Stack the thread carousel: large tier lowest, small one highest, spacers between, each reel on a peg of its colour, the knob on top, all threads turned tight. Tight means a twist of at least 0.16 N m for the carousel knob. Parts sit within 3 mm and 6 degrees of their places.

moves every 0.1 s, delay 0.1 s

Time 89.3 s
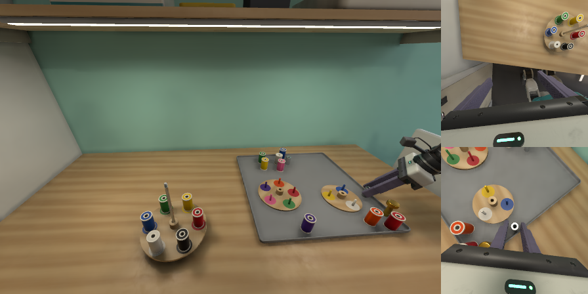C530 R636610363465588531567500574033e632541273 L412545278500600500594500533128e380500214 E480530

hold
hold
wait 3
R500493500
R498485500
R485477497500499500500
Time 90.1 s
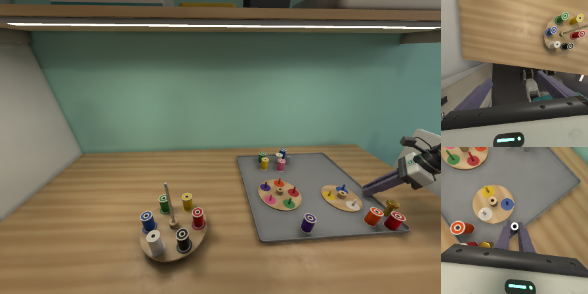C530 R636608363465589531567500574019e632540272 L412545278500600500594500533128e380500214 E480530

R470474493
R459476490500498500500e508495479
R452480488
R449482488500498501500
R449482488500497501500
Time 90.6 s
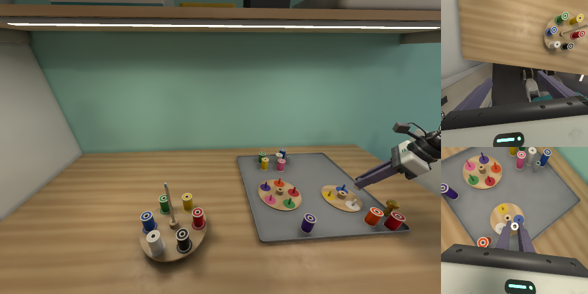C530 R615596359466589531565499576019e635537262 L412545278500600500594500533128e380500214 E480530

R449482488
R449483488499498501500
R449483488499497501500
R449482488
R449482488500498501500
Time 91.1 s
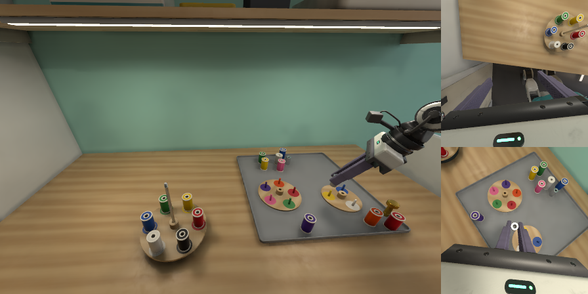C530 R587586353464589529562499579019e635536263 L412545278500600500594500533128e380500214 E480530

R449483488500497501500
R449483488
R449484488500498501500
R448485488500498501500
R448486488500498500500
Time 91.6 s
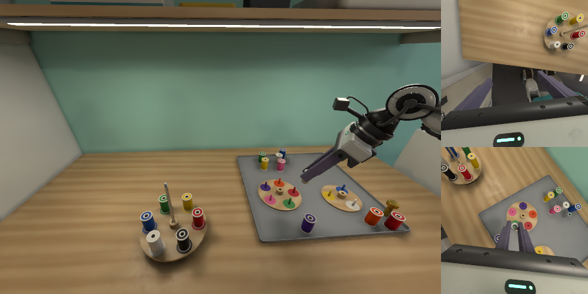C530 R558577346462588528559500581019e631539275 L412545278500600500594500533128e380500214 E480530

R448487488500497500500e481505539
R447488488e477502540
R447489488499498501500e472500540
R447490488500498500500e467499540 Le501500500
R448490488500498500500e463497537
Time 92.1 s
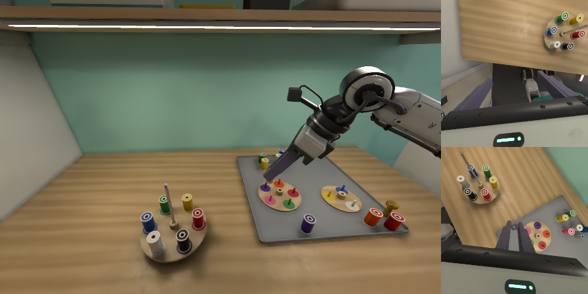C530 R529571340461588526556500583019e616541298 L412546278500600500594500533128e380500214 E480530

R448489488500498501500e460495535
R447489488500498501500e458493532
R447490487500498501500
R447490488500498500500
R448490488500498501500
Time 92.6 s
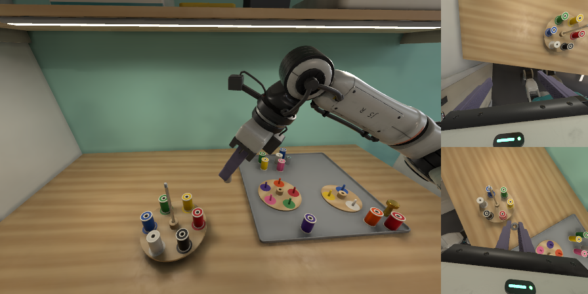C530 R499564333461589524553500585019e591536316 L412545278500600500594500533128e380500214 E480530

R450490488501498501500
R455491490501498501500
R467493492500498501500
R480496495
R491498498
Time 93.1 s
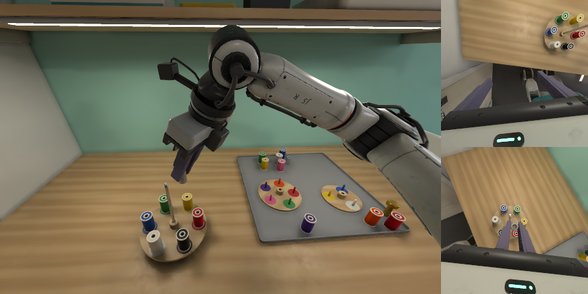C530 R476560328460589523550500587019e570531321 L412545278500600500594500533128e380500214 E480530

hold
hold
hold
R495500502
R489500503
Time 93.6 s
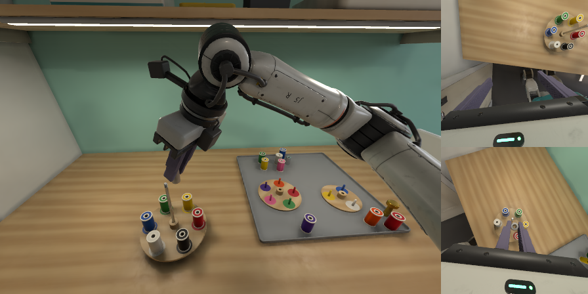C530 R474559328459588523550500587019e569531321 L412545278500600500594500533128e380500214 E480530

R485501504
R485501504
R490503503
R494506502
R497509501
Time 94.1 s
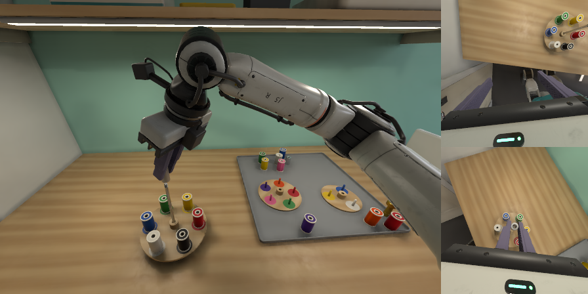C530 R467561330459588523550500587019e563531322 L412545278500600500594500533128e380500214 E480530

R499510500
R500511500
R501513500
R501521500
R500529500
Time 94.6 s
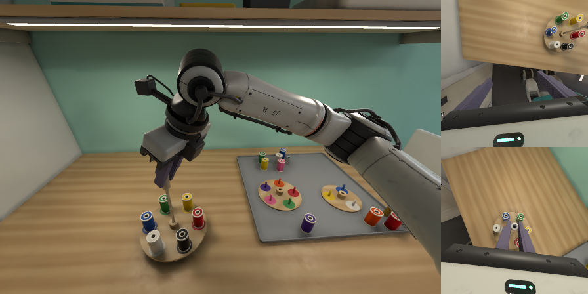C530 R467569330459588523550500587019e565536322 L412545278500600500594500533128e380500214 E480530

R500535500
R500537500
R500538500
R500538500
R500534500
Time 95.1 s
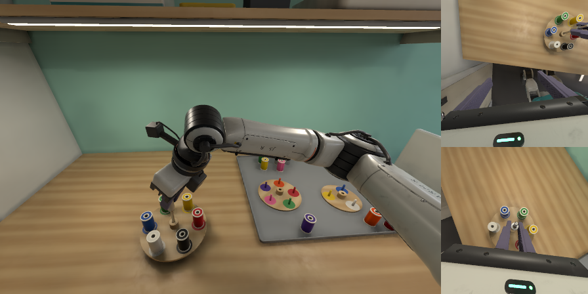C530 R467590330459588523550500587019e568547322 L412545278500600500594500533128e380500214 E480530

R500529500
R500520500
R500511500500500500514
hold
R501501500
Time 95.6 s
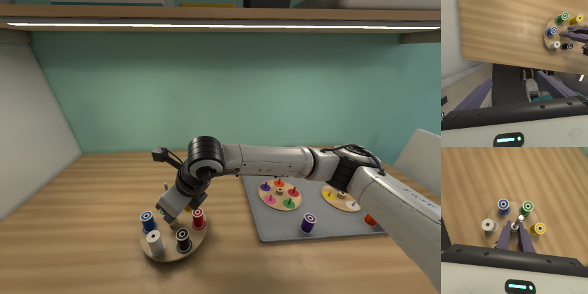C530 R467599330459588523550500587033e569552321 L412545278500600500594500533128e380500214 E480530

Re500497500
R500500500
hold
hold
hold
R500493500
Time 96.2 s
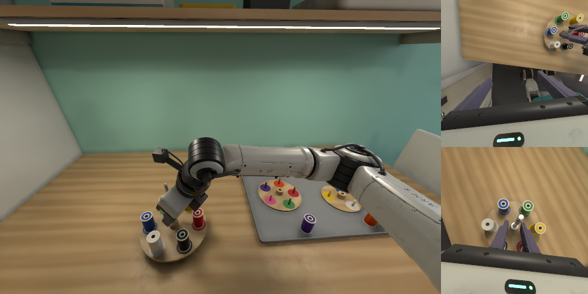C530 R467600330459588523550500587033e569551321 L412545278500600500594500533128e380500214 E480530

R501485499
R508477495
R518475492
R532485496
R545499503500499499500
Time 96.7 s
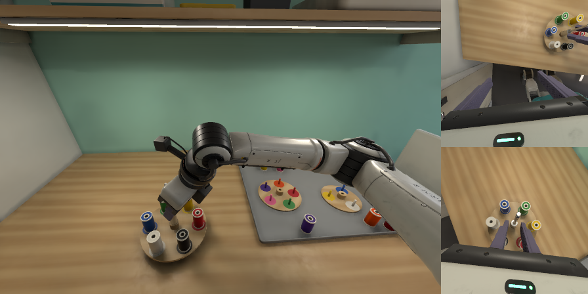C530 R473590328459588524550500587033e576547320 L412545278500600500594500533128e380500214 E480530

R549506511500498499500
R548508518499497500506
R546508522499497500500
R546508524500498499500
R546508524500498499500
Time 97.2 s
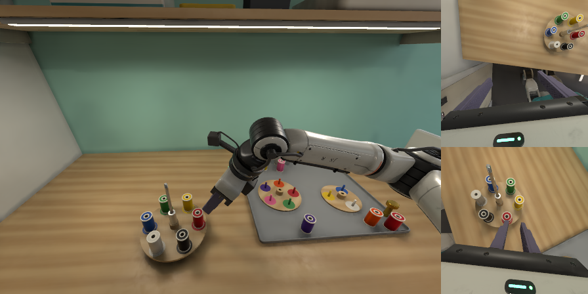C530 R499593336458588522546500589036e602549309 L412545278500600500594500533128e380500214 E480530

R546508524500498500500
R545508524500498500500
R545508525500498500500
R546508525500498500500
R546507524500498499500
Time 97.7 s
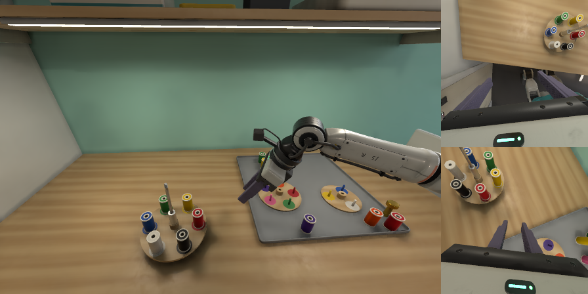C530 R525597349457588520542500591039e618548295 L412545278500600500594500533128e380500214 E480530

R546507524500497499500
R545508524
R543508523500498500500
R538506520
R527505514501499499500
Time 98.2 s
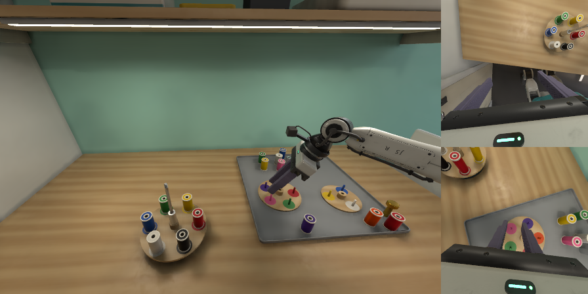C530 R550601362456588517538501592039e623547289 L412545278500600500594500533128e380500214 E480530

R516504509501499499500
R508501505
hold
R500500500
hold
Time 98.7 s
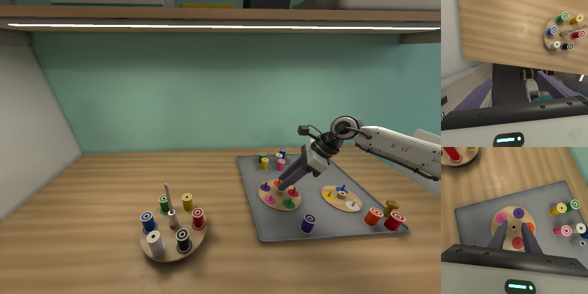C530 R557602365456588518537500593039e623547288 L412545278500600500594500533128e380500214 E480530

R500501500
R500505500
R500511500
R500517500
R500520501
R500516501
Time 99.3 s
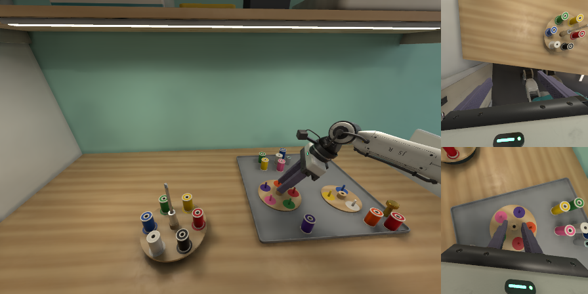C530 R557608365457588518537500593039e623548288 L412545278500600500594500533128e380500214 E480530

R500510500
Re500497501
R500501500
hold
R500500500499500500477
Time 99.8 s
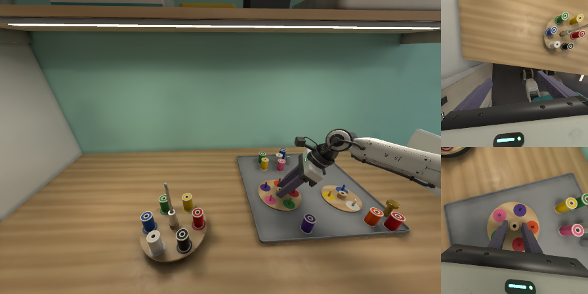C530 R557612366457588518537500593039e623547288 L412545278500600500594500533128e380500214 E480530

R500500500
hold
hold
hold
hold
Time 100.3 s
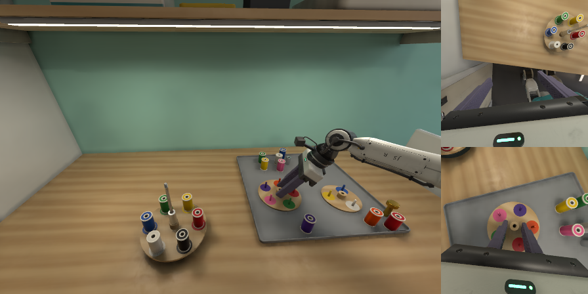C530 R557612366457588517537500593033e623548289 L412545278500600500594500533128e380500214 E480530

hold
hold
R500500500500500500492
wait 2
R500494500
R498487499
R491477496501502500500
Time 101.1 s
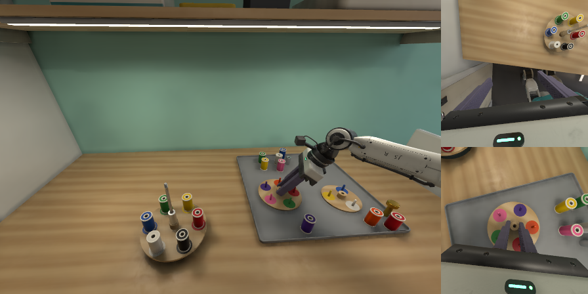C530 R556609365457588517537500593024e623547289 L412545278500600500594500533128e380500214 E480530

R482471492500505500500
R473470487500509500500
R466472484500511500500
R462474483500512500500
R461474482500512501500
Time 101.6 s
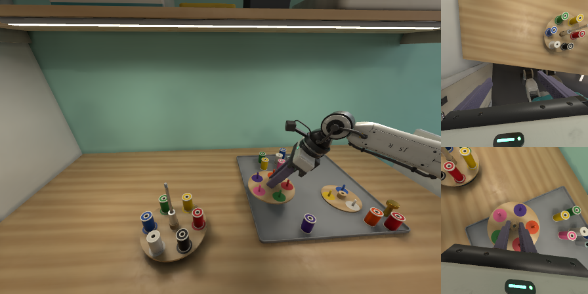C530 R541593358461589525553499585024e621545291 L412545278500600500594500533128e380500214 E480530

R462474482500512501500
R462474482499512501500
R462474482499512500500e476492526
R462475482500512500500
R462475482500512501500
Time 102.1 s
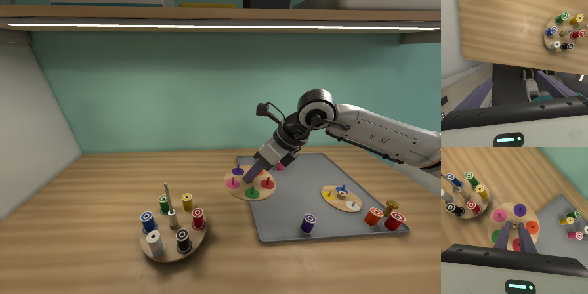C530 R519579349468588534571499570024e609542304 L412545278500600500594500533128e380500214 E480530

R462475481500512501500
R462474482500512500500
R463474482499512500500
R465476483500512501500e454477517
R469479484500510501500
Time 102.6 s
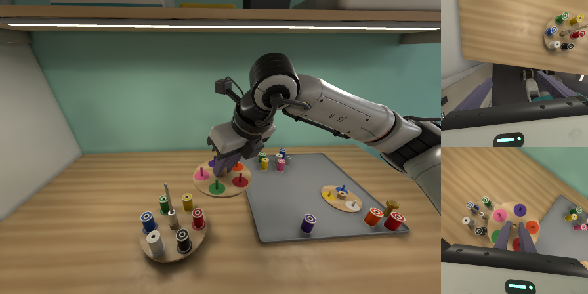C530 R499565339476588540585500552024e585532318 L412545278500600500594500533128e380500214 E480530

R478485489500507500500
R487491494500504500500e483487502
R494496497e495490499
hold
hold
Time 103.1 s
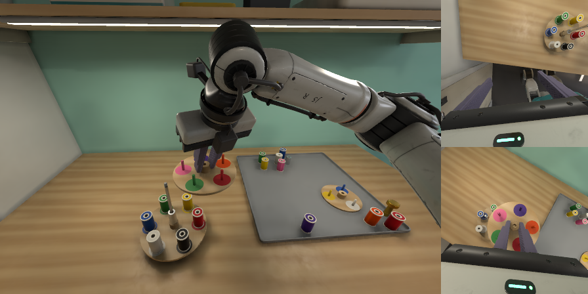C530 R492560335479588542589500546024e576526319 L412545278500600500594500533128e380500214 E480530

hold
R494500499
R485500496
R471500493500501500500
R461499491
R460500490
